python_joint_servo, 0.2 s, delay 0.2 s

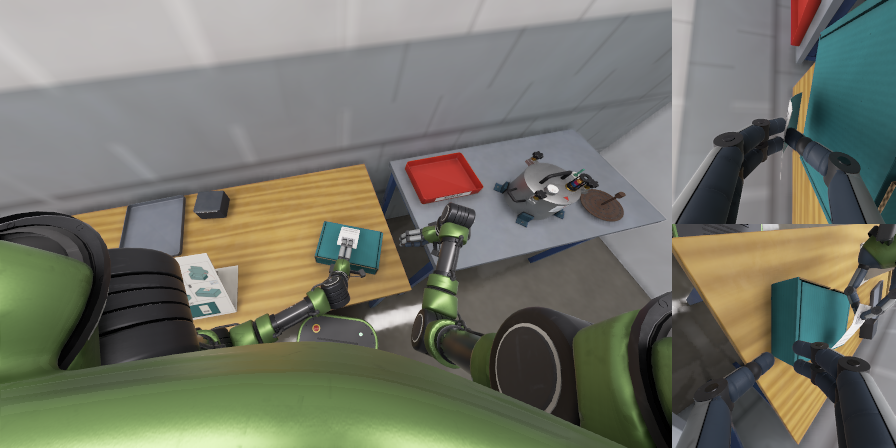R joints 14 3 96 2 -100 -107, 465 -219 140, -5 67 -74, -5 74 67, 20, tips 0 -19 146, 12 18 147, -12 17 147. L joints -54 -20 102 -34 -58 60, 431 4 151, 98 -10 -18, -18 1 -98, 0, tips 0 7 145, 12 -5 146, -12 -6 145. Torso joints 766. Base. Camera 95 7 953, 46 6 -89, 12 -99 0
right.servo_j([0.238, 0.058, 1.672, 0.035, -1.745, -1.875])
right.gripper.move(0.020)
right.move_thumb(0.000, -0.019, 0.146)
right.move_index(0.012, 0.018, 0.147)
right.move_middle(-0.012, 0.017, 0.147)
left.servo_j([-0.936, -0.346, 1.783, -0.593, -1.010, 1.048])
left.gripper.move(0.000)
left.move_thumb(0.000, 0.007, 0.145)
left.move_index(0.012, -0.005, 0.146)
left.move_middle(-0.012, -0.006, 0.145)
torso.move(0.766)
base.move(0.000, 0.000, 0.000)

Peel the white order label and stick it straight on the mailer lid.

right.servo_j([0.109, 0.075, 1.659, 0.037, -1.744, -1.746])
right.move_thumb(0.000, -0.020, 0.146)
right.move_middle(-0.012, 0.018, 0.147)
left.servo_j([-0.941, -0.328, 1.767, -0.541, -1.054, 1.026])
left.move_thumb(0.000, -0.001, 0.141)
left.move_index(0.012, 0.002, 0.143)
left.move_middle(-0.012, 0.001, 0.142)
